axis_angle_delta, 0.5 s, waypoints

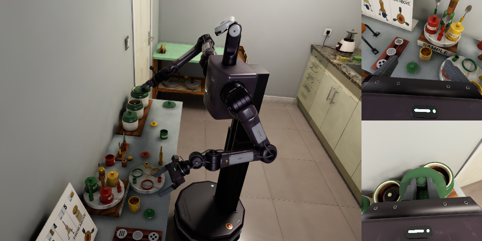R 432 -598 968, 69 -41 -59, -52 -86 -1, 23. L 449 336 922, 82 4 -58, 5 -100 0, 110. Base. Camera 588 1168 1832, -21 -81 -55, -98 21 7

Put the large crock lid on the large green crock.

right position: 1.9 -5.5 -1.0; rotation: -0.74 -0.65 -0.17 0.1; gripper: 1.5
left position: 0.0 0.1 0.0; rotation: -0.31 -0.09 -0.94 0.5
base: 0.0 0.1 0.0
